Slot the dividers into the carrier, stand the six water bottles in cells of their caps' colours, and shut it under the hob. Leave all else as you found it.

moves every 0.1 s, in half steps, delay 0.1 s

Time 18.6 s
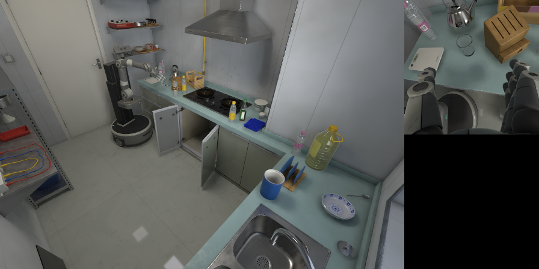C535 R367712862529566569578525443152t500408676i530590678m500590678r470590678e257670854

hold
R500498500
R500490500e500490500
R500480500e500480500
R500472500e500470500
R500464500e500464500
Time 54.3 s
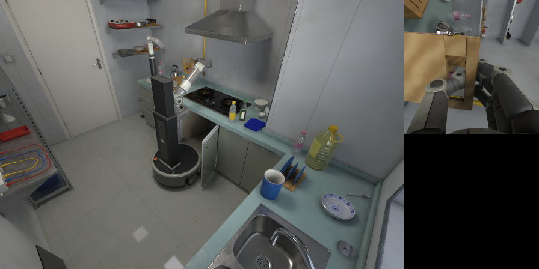C535 R488667889446518582490402515000t500489674i530495674m500506678r470494673e497640737

R549452427491512493500i500498499
R557456408490514493500
R558464402487516494500
R559470400485516494500
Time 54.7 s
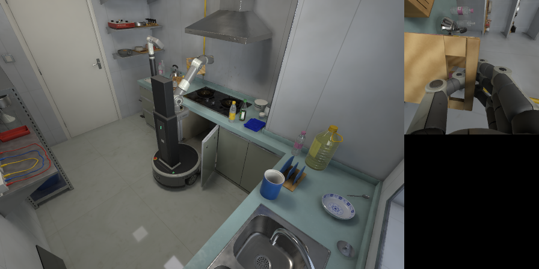C535 R497659875454526585487403523000t500489674i530496674m500506678r470494673e491630725

R559472400485516494500
R557476398485518494500
R556478395485518496500
R554478395485520496500
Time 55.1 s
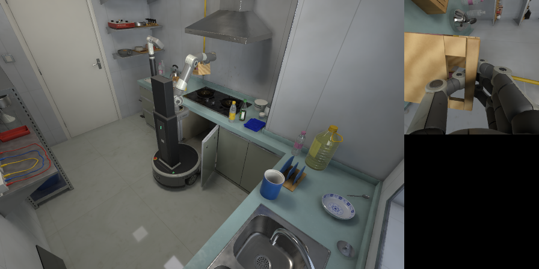C535 R512653849470540586487408538000t500489674i530496674m500506678r470494673e475616707

R554478397485520496500t500521488
R554478397484520498500
R554480395486522498500
R553482392488524499500m500484493
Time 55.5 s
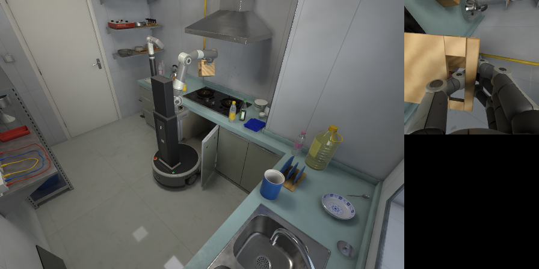C535 R523649829483550585491413549000t500489674i530496674m500506678r470494673e465612701

R550478394488524499500t500522488
R552478394490526499500
R554480395491528502500
R554480395491528502500
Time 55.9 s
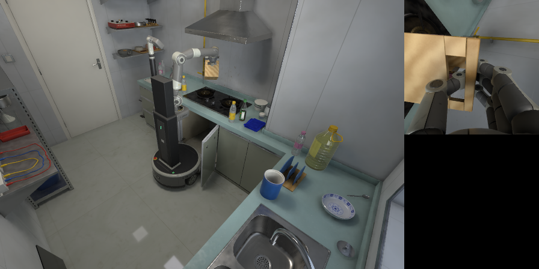C535 R535645806500558582500418558000t500489674i530496674m500506678r470493673e452610696

R554478395492530500500
R554478395496532501500
R554478395496532501500
R554478395496532501500
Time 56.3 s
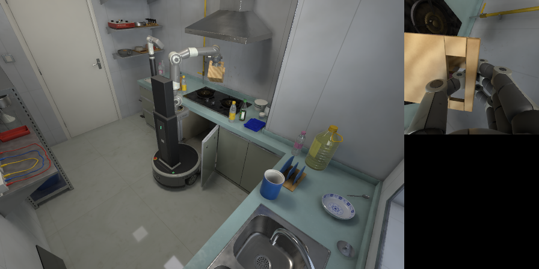C535 R547641782518562577515421560000t500489674i530496674m500507678r470493673e444609694

R554478395498532499500
R550478394500534500500
R548480393500534500500
R546480394498534499500r500498500
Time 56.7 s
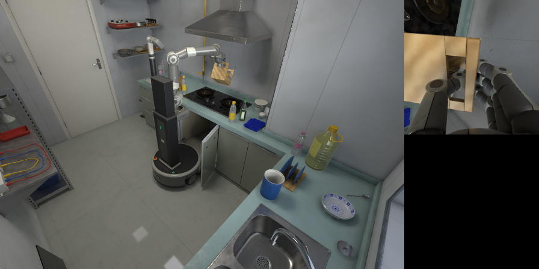C535 R561636756538563567532423555000t500490674i530496674m500507678r470493673e439609693

R544480394498534499500
R543480391500534500500r500498499
R538482392500534500500
R533484397498532501500
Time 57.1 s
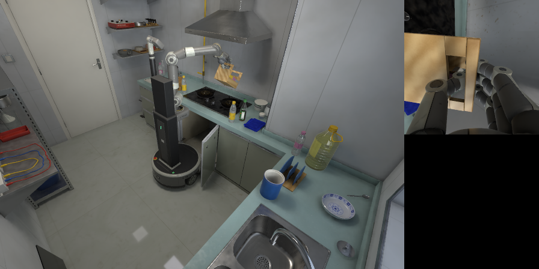C535 R570632735552564557544423546000t500490674i530496674m500507678r470494674e438609692

R526484408498528501500
R518488428500522500500
R511492451500516500500
R504494476
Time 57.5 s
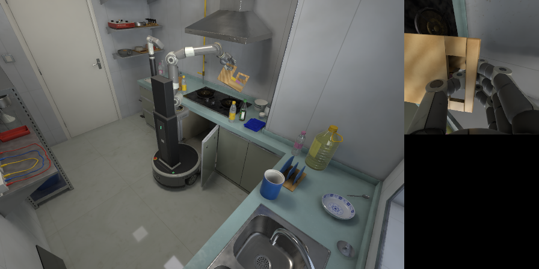C535 R577630713562565543555424536000t500490674i530496674m500507678r470493673e439609692

hold
hold
hold
hold
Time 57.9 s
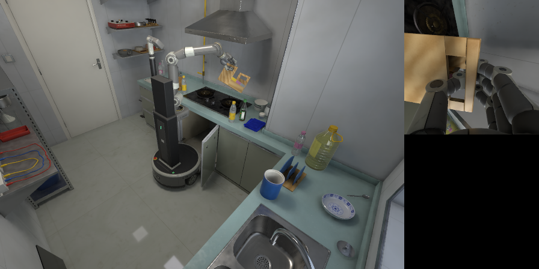C535 R578630711563565542555424535000t500490674i530496674m500507678r470493673e439609692

R498498499499500498500
B498500502
R498496499 B491500506
B481500512
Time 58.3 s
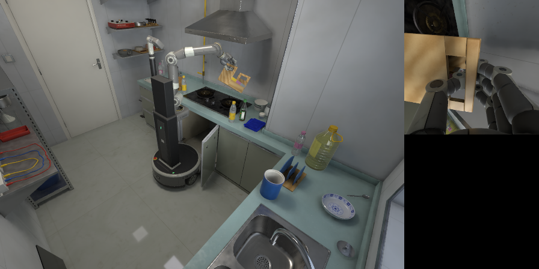C535 R577630711563565542555424536000t500490674i530496674m500507678r470493673e437609691

B470500518
B461499524
R496496499i500498500 B454499530
B447498533
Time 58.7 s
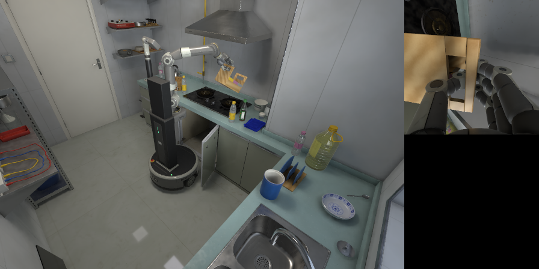C535 R565630709560565546552424539000t500490674i530496674m500507678r470493673e426609679

R498496499t500522488i500498499 B441498536
B437498538
B435498540
B435497542
